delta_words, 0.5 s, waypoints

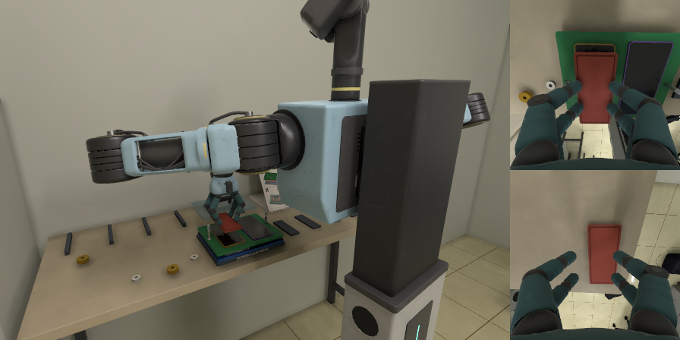R 578 418 1132, -1 100 0, 84 1 54, 50, tips 19 -33 131, 19 33 131, -19 33 131, -19 -33 131. L -96 369 784, 0 100 -1, 88 0 48, 36, tips 19 26 131, 19 -26 131, -19 -26 131, -19 26 131. Base. Camera 1267, 0 27 96, 100 1 0

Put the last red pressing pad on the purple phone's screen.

R right 17 down 4 away 5 tipaway 0 open 1t500500500i500500500m500500500r500500500 L right 0 close 15t500490498i500514496m500514496r500485496 B500500500
